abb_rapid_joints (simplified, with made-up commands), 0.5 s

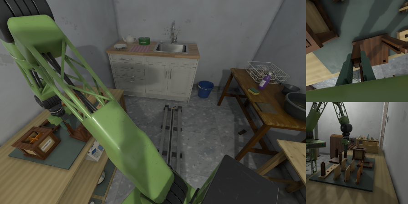R joints -9 38 115 0 27 -14, 764 107 104, 0 0 -100, 39 -92 0, 21. Torso joints 636. Base. Camera -3 132 767, 51 -57 -64, -74 -67 0
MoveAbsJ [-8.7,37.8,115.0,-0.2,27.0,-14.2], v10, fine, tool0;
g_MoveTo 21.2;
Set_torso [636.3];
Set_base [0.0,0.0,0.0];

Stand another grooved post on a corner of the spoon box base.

MoveAbsJ [-8.6,38.7,115.3,0.4,25.8,-14.9], v30, fine, tool0;
g_MoveTo 0.2;
Set_base [0.0,0.1,0.0];
